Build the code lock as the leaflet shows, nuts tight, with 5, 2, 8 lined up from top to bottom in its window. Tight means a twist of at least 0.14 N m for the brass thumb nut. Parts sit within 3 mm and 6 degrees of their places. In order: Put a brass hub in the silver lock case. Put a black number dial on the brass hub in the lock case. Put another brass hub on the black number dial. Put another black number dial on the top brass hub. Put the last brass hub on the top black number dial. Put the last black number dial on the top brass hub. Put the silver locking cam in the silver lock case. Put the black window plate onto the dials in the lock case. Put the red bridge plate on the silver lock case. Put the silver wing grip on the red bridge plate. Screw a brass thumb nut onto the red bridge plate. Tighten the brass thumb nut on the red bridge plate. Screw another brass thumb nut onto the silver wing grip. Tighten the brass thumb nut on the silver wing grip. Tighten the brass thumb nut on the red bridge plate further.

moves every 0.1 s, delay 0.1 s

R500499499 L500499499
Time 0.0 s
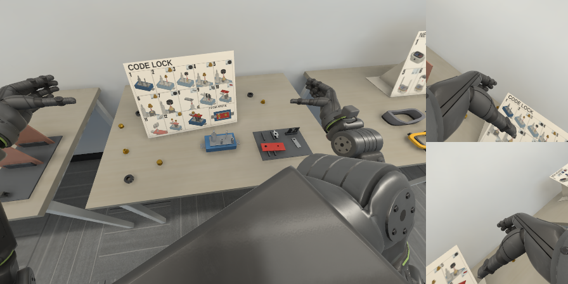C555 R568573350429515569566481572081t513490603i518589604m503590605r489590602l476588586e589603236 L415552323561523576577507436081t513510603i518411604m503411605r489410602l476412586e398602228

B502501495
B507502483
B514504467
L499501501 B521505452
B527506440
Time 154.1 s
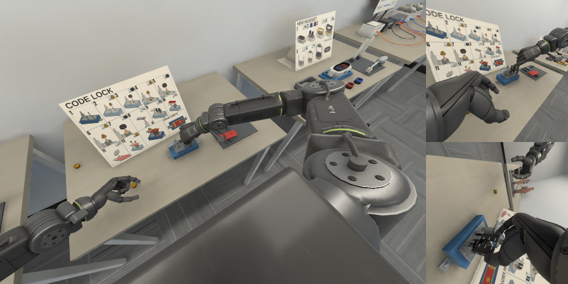C555 R472629347471582549415501447028t512511605i512564605m506538553r491536547l482535543e574568334 L436624290575564515520500402025t513486604i513434606m505464562r491466556l482467550e377561203

R501498500
R500495500
hold
hold
hold
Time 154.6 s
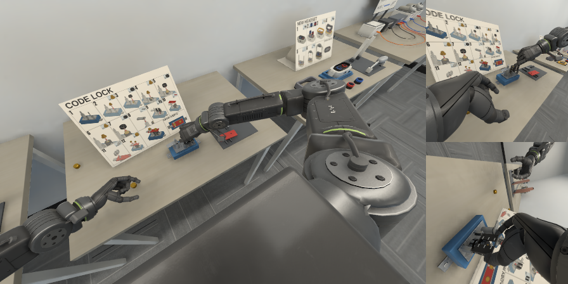C555 R472628347471582549415501447028t512511605i513564606m506538553r491536547l482535543e574568334 L436624290575564515520500402025t513486604i513434606m505464562r491466556l482467550e377561203

hold
R501499499
R501499499
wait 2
R501500499500501501500
R501500498
hold
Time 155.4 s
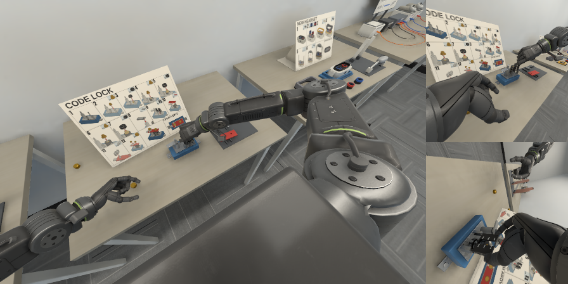C555 R472628347471582549415500448028t512511605i513564606m506538553r491536547l482535543e574568334 L436624290575564515520500402025t513486604i513434606m505464562r491466556l482467550e377561203

hold
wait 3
R500500499499500500500
hold
hold
R501500500
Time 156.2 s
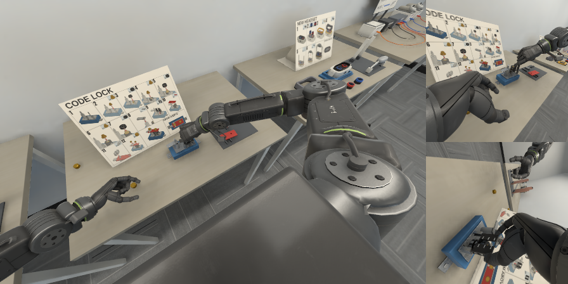C555 R472628347471583548415500448028t512511605i513564606m506538553r491536547l482535543e574568334 L436624290575564515520500402025t513486604i513434606m505464562r491466556l482467550e377561203

R501501499
R501502499
R501503499
hold
R500502499
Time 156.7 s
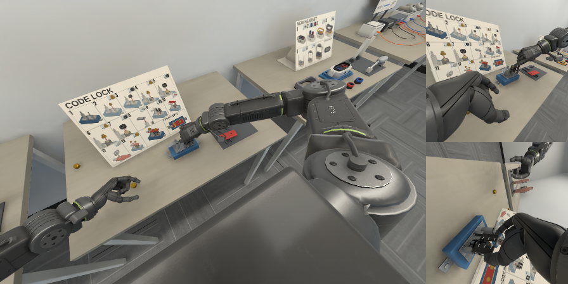C555 R472629347470582548415500448028t512511605i513564605m506538553r491536547l482535543e574568334 L436624290575564515520500402025t513486604i513434606m505464562r491466556l482467550e377561203

Rt503516498
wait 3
R501498500
R501495500
hold
hold
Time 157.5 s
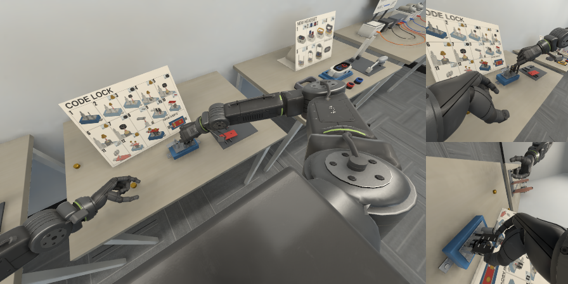C555 R472628347471583548415500448028t514511605i513564605m506538553r491536547l482535543e574568334 L436624290575564515520500402025t513486604i513434606m505464562r491466556l482467550e377561203

hold
hold
hold
R500499499501499500500
R500499499502498499500
hold
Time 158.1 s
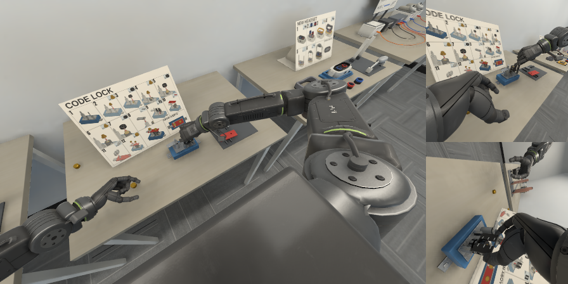C555 R472628347470582549415500447028t514511605i513564605m506538553r491536547l482535543e574568334 L436624290575564515520500402025t513486604i513434606m505464562r491466556l482467550e377561203

hold
R500500499501499500500
Rt500517497
hold
hold
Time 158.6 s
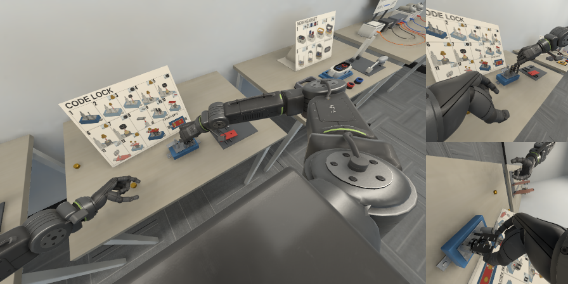C555 R472628347470582549416502446028t514511605i513564606m506538553r491536547l482535543e574568334 L436624290575564515520500402025t513486604i513434606m505464562r491466556l482467550e377561203

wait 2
R500500499
R500501499
R501502499
R501502499
R501502499
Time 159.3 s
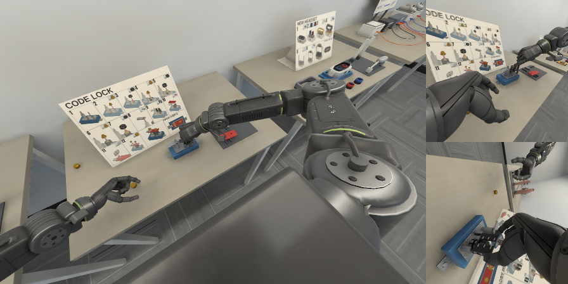C555 R472629347470582549416502446028t513511604i513564606m506538553r491536547l482535543e574568334 L436624290575564515520500402025t513486604i513434606m505464562r491466556l482467550e377561203

R501502499
R500502499t500516498i502483496
hold
hold
hold
